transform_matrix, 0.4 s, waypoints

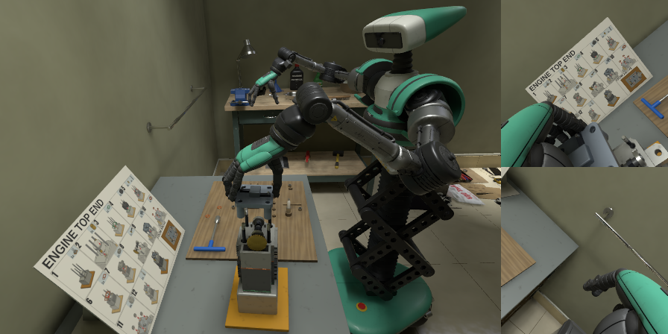R 508 -245 321, 0 1 -100, 98 17 1, 96, tips 15 -13 123, 23 104 125, 6 106 125, -10 40 66, -22 39 59. L 526 535 328, 0 -5 -100, -99 10 -1, 71, tips 15 -7 124, 21 -93 128, 4 -91 125, -13 -91 121, -28 -92 108. Base. Camera 504 1062 646, 5 -89 -44, -100 -4 -4
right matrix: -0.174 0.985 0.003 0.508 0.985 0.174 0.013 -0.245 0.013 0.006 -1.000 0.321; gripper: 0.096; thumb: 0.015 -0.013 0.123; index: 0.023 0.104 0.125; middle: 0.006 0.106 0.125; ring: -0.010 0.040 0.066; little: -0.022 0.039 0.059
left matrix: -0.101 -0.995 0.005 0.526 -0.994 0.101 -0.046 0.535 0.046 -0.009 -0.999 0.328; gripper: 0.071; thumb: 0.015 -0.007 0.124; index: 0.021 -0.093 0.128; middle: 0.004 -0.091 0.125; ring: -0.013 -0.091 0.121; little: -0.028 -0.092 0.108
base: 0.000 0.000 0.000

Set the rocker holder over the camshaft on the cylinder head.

right matrix: -0.174 0.985 0.003 0.508 0.985 0.174 0.014 -0.245 0.013 0.005 -1.000 0.321; thumb: 0.015 -0.012 0.123; index: 0.023 0.106 0.125; little: -0.021 0.039 0.059
left matrix: -0.097 -0.995 0.006 0.525 -0.994 0.097 -0.040 0.525 0.040 -0.010 -0.999 0.319; gripper: 0.056; thumb: 0.016 -0.051 0.114; index: 0.021 -0.079 0.129; middle: 0.005 -0.076 0.123; ring: -0.012 -0.084 0.122
